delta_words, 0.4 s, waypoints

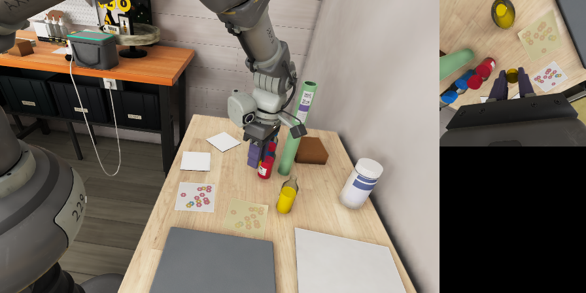R 126 394 497, 0 100 0, -60 0 -80, 25. Camera 1370, 5 59 81, 100 -8 0

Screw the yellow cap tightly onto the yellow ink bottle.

R right 58 up 40 near 49 tipaway 0 close 25
